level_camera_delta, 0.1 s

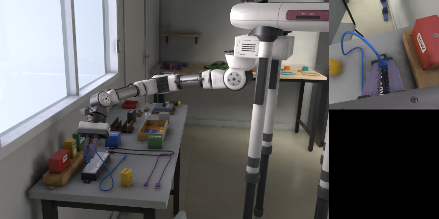R -270 495 1124, -9 73 -68, -99 -1 13, 15. Base. Camera 1400, 0 27 96, 100 -1 0

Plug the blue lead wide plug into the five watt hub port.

R499512499500501500485 B500500500
